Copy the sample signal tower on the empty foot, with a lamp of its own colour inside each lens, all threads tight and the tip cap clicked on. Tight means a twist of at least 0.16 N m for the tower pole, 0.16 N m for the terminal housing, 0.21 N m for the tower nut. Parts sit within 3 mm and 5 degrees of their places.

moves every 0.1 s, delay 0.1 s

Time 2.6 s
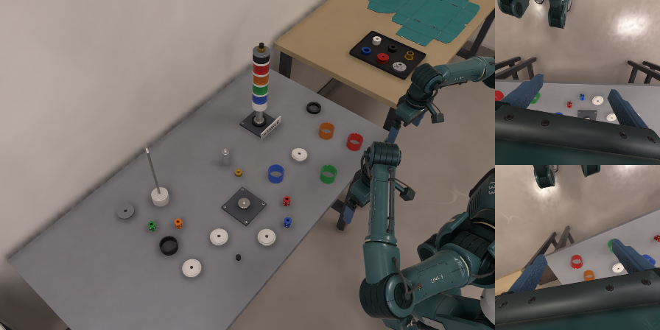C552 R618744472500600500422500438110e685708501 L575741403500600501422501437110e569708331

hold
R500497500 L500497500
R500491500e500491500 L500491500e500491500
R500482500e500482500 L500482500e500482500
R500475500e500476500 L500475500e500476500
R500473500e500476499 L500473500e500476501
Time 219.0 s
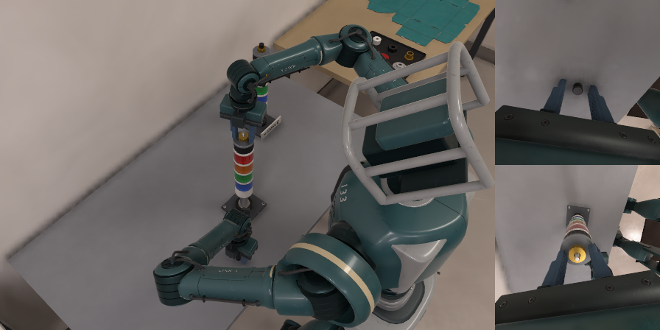C552 R497720446500600500594501466037e565668477 L492809397499600498587500450038e462714341

R500500500500444500500
R500500500500444500500
R501500500500444500500
R501500500500444500500
R500500501500445500500
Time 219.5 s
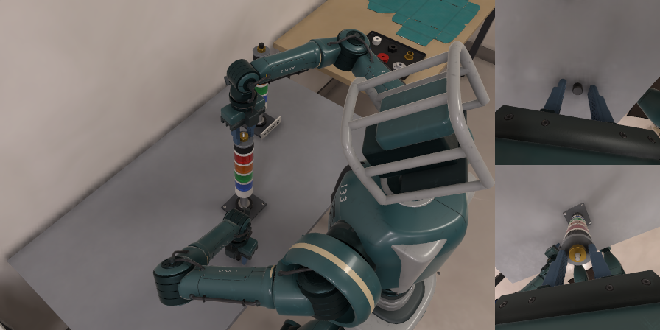C552 R497720446500600500572500570037e565671477 L492808397499600498587500450038e462714341

R500500501500444500500
R500501500500444500500e499503500
R500501500500445500500
R500500501500444500500
R500500501500444500500
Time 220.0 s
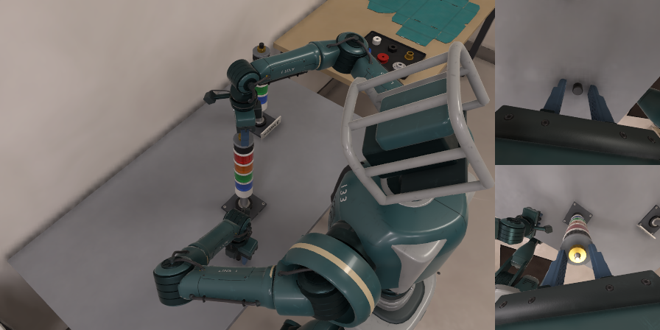C552 R497720446500600500489500599037e565674478 L492809397499600498587500450038e462714341

R500500501500445500500
R500500500500445500500
R499500500500444500500
R499500500500444500500
R499500500500444500500
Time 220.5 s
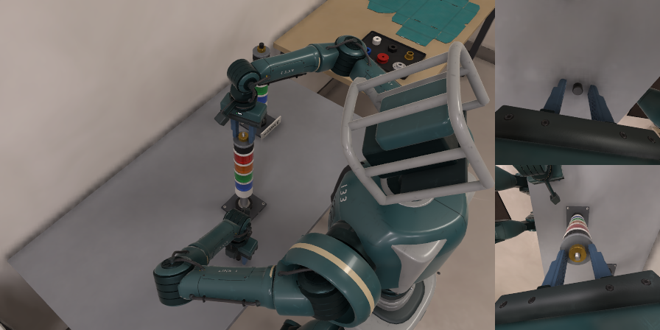C552 R497720446500600500406500534037e564676478 L492808397499600498587500450038e462714341

R500500500500444500500
R500500500500445500500e500500500
R500500500500444500500
R499500500500444500500
R499500500500444499500
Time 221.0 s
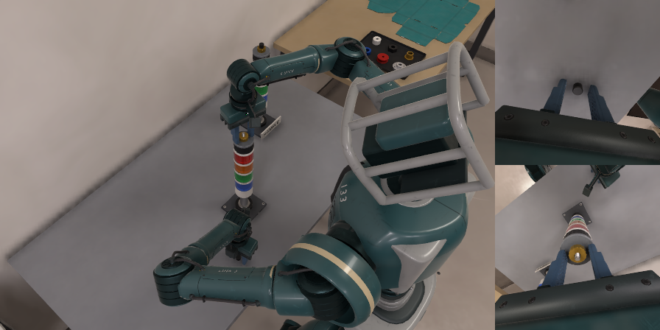C552 R497720446499600500422500438037e564677478 L492809397499600498587500450038e462714341

R499500500500444500500
R500500499500444500500
R501500499500448500500
R500500499500467500500
hold
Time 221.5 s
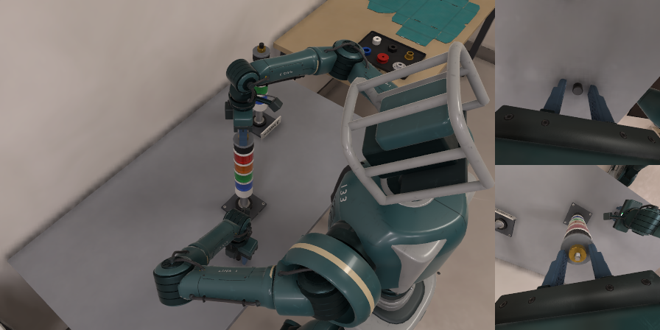C552 R497720446500600500510500400037e563679478 L492808397499600498587500450038e462714341

R500500500500498500500
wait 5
L500501500
hold
hold
R500501500500500500480
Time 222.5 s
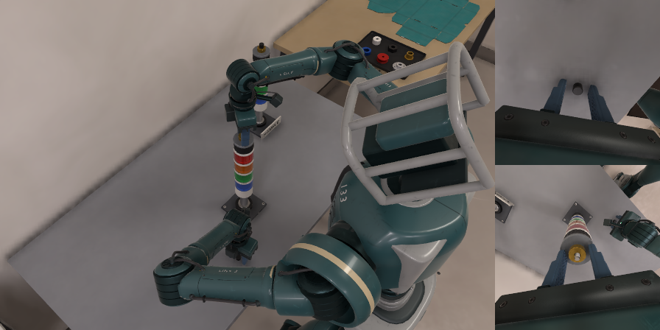C552 R497720446500600500521500402037e563679478 L492809397499600498587500450038e462714341

hold
hold
hold
R499500501500512500500
R499500501500534500500
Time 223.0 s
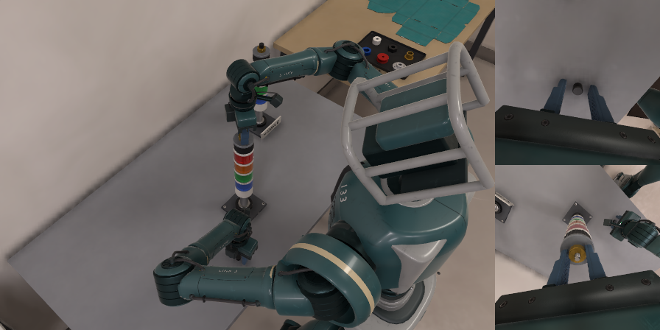C552 R497720446500600500521500402027e563680478 L492809397499600498587500450038e462714341

R500500501500550500500
R500500500500555500500
R500500501500555500500
R500500500500556500500e501494500
R500500500500556500500
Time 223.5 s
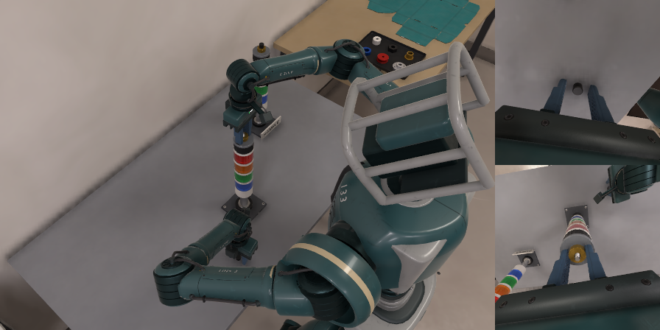C552 R497720446500600500435500424027e563679478 L492809397499600498587500450038e462714341

R500500500500556500500
R500500501500556500500
R500500501500556500500
R500500500500556500500
R501500500500556500500
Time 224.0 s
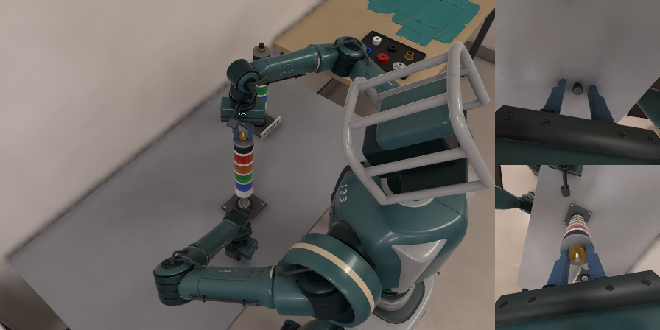C552 R497720446500600500401500516027e564677478 L492809397499600498587500450038e462714341

R501500500500556500500
R500500500500555500500
R500500500500556500500
R500500499500556500500e501493499
R500500500500556500500
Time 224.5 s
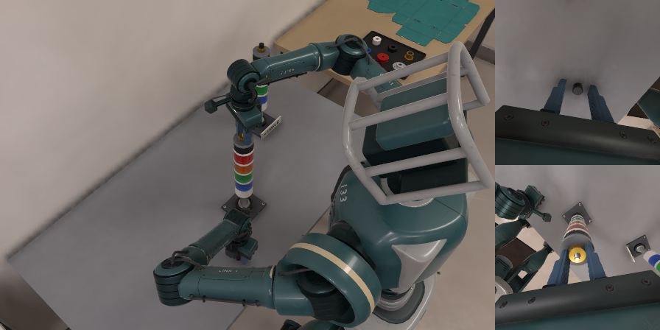C552 R497720446500600500452500588027e564675478 L492809397499600498587500450038e462714341

R500500500500556500500
R500500500500556500500
R500500499500556500500
R499500499500551500500
R499500500500543500500
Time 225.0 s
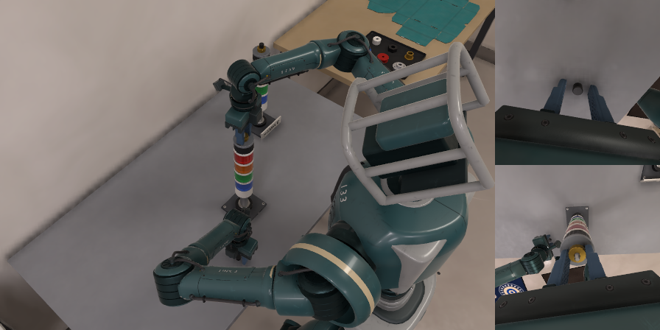C552 R497720446500600500557500582026e565672478 L492809397499600498587500450038e462714341

R499500500500529500500
R500500500500515500500
hold
hold
R499500500500508500500
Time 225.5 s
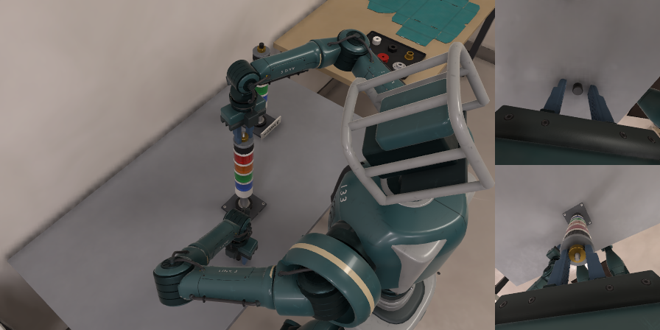C552 R497720446500600500582500558026e565671477 L492809397499600498587500450038e462714341

R499500500500514500500
R500500500500512500500
hold
hold
R500500500500507500500
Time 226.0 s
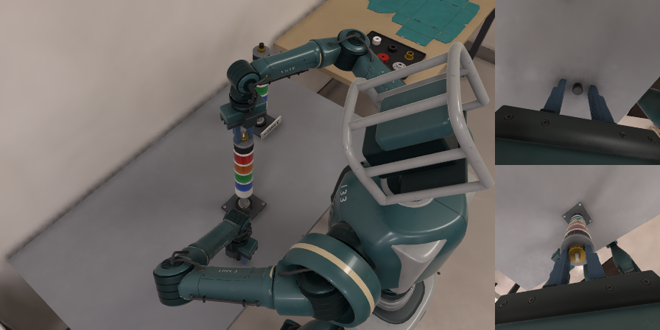C552 R497720446500600501589500546026e565671477 L492809397499600498587500450038e462714341

R499500500500513500500
R499500500500511500500
hold
R500500500
hold
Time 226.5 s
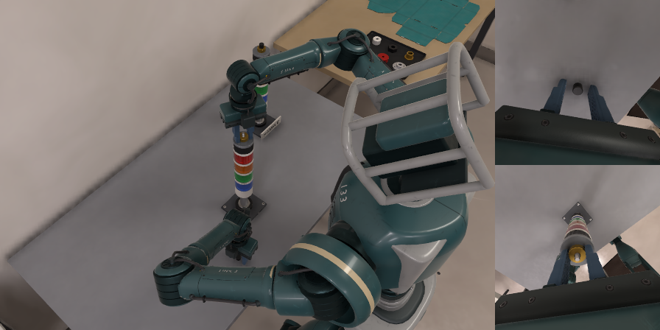C552 R497720446500600501593500536026e565671477 L492809397499600498587500450038e462714341

R500500500500501500512 L500501500500500500470
hold
hold
hold
hold
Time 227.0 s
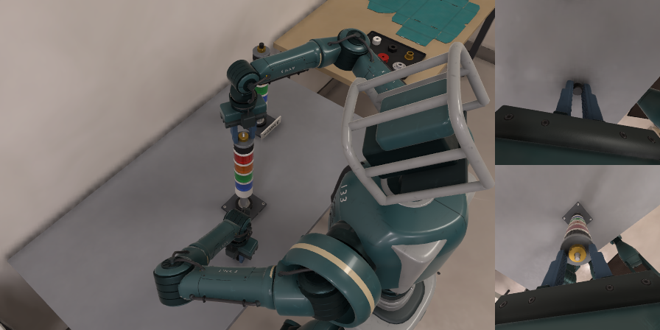C552 R497720446500600501594500535038e565670477 L492809397499600498587500450015e462714341

hold
R500499500 L500499500
R501491501 L499488500
R504482503500500500509 L499473502500501500500
R514482509500499500500 L498458505
R526488516500498500513 L496449507500502500500e492470498
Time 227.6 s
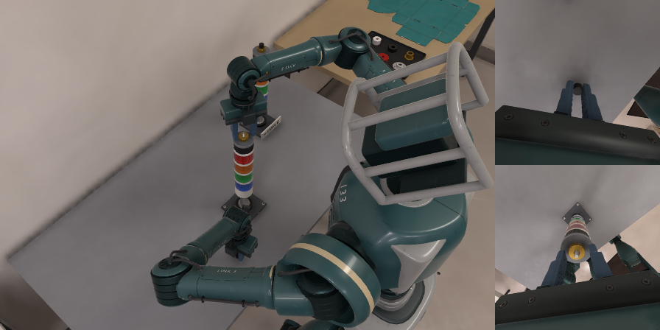C552 R497716446500600501594500535042e566669477 L492803397499600498587500450015e461711340

R538496521 L495446509500502500500e493467500
R546501523500499500508 L494445511500502500500
R550505523 L494446510499502500500
R551506522500500499509 L494446510499503500500
R551507520499501499500 L495447510499503500500
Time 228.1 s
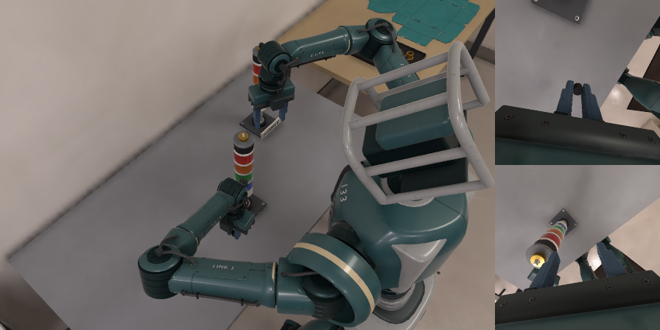C552 R517714457499600501593501537063e586669487 L489775402499600499585500447015e458695339

R550507519499501499508e552507508 L495446511500502500500
R542506516500501500500 L495446511500502500500
R531505512 L494446511500503500500
R517503507500501499500 L496447514
R506501502 L498449519e506474515
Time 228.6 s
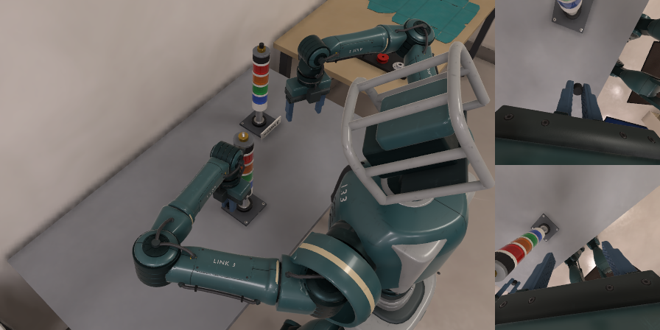C552 R540717466499600500594501535079e611673491 L486746408499600499582500443015e458682340

L501453525e509474523
L505456531
L510462538500498500500
L513468543500497500500
L516476546500496500500
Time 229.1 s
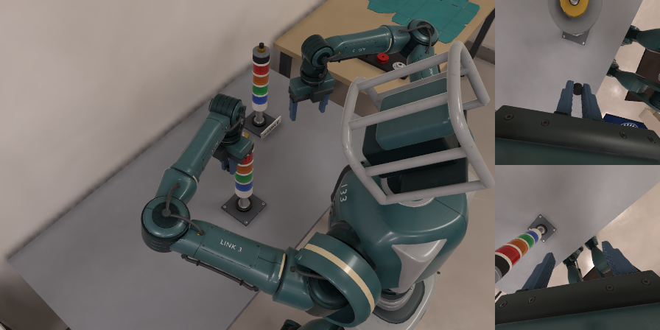C552 R542718466500600500594500535079e612674491 L487724420500600499582499443015e463670352

L518482546500495500500
L516489540501495500500
L512494530501497501500
L506498516501498501500
hold
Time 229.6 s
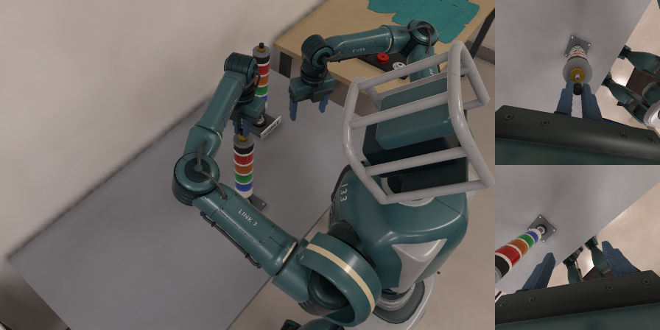C552 R542718466500600500594500535079e612674491 L496713444500600498587499450015e475666373

hold
hold
L499504500
L499508500
L499509500
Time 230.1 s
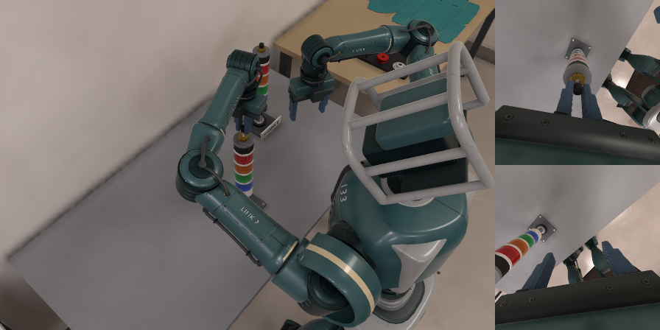C552 R542718466500600500594500535079e612674491 L496713445500600499587500451015e476666374

L500508500
L500507500
L500506500
L500506500
L500505500
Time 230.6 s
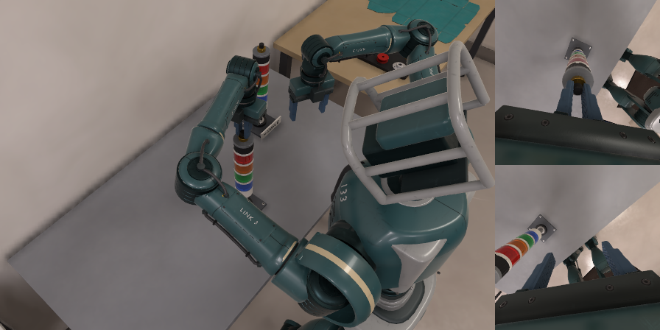C552 R542718466500600500594500535079e612674491 L496717445500600498587499451015e475668374

L500506500
L500508500
hold
hold
L499504500
L499501500
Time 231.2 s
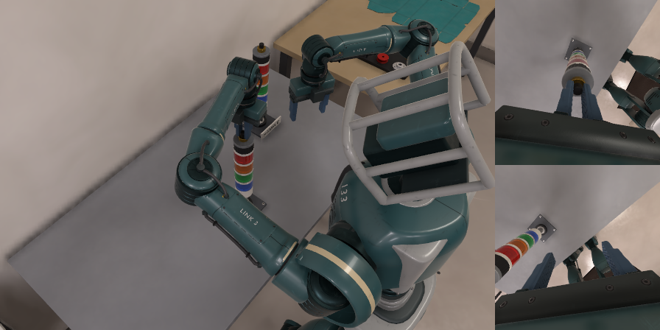C552 R542718466500600500594500535079e612674491 L496718445500600499587500451015e475668374

L500500500
L500499500
hold
hold
L500499500500500500512
hold
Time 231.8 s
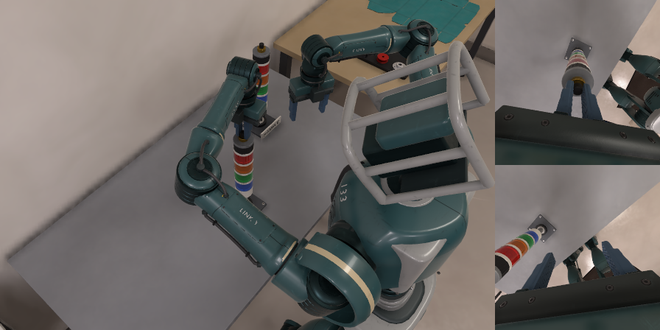C552 R542718466500600500594500535079e612674491 L496718445500600498587499451015e475668374

hold
hold
L498497496500500500508
L494491488
L487488476500500500507
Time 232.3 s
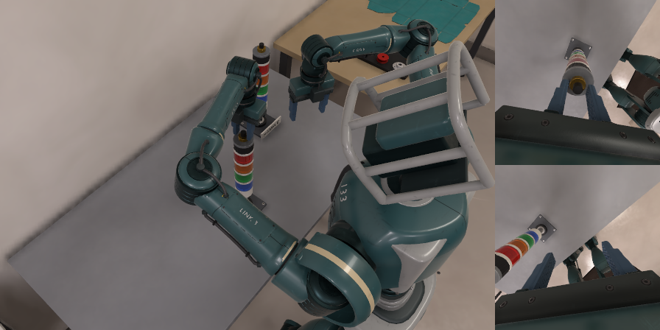C552 R542718466500600500594500535079e612674491 L496718445500600498587499451031e475668373

L480492462
L476497453500500500515
L474499450e477499450
L474500450499500499522e481500449
L475501450
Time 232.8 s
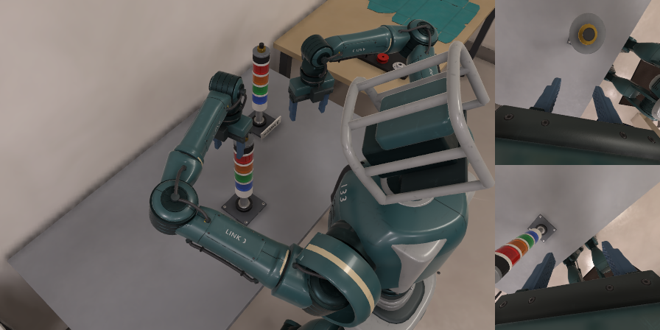C552 R542718466500600500594500535079e612674491 L487714428500600499587500451055e464666354

L477501455499500500514
L481500463
L487500476
L494500489
hold
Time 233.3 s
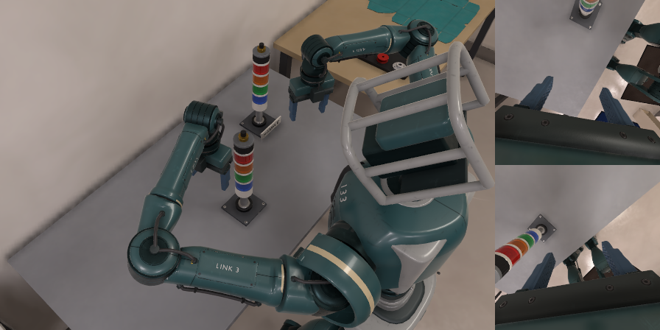C552 R542718466500600500594500535079e612674491 L475714404500600499587499451080e459668332

hold
hold
hold
hold
hold
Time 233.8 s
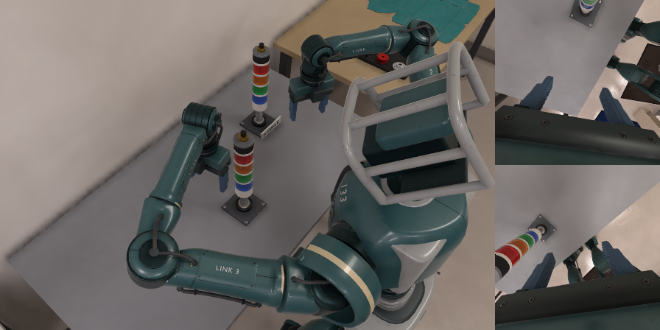C552 R542718466500600500594500535079e612674491 L475714404500600498587499451080e459668332

hold
hold
hold
hold
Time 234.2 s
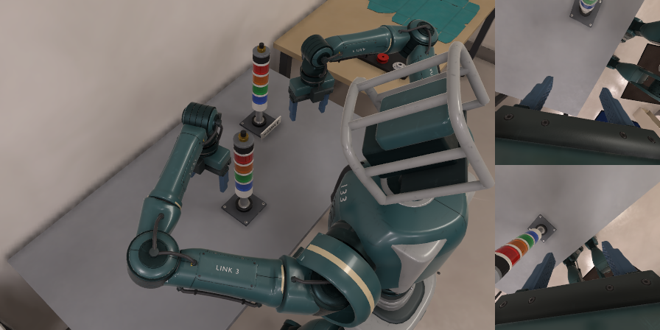C552 R542718466500600500594500535079e612674491 L475714404500600498587499451080e459668332

hold
hold
hold
hold
hold
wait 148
done
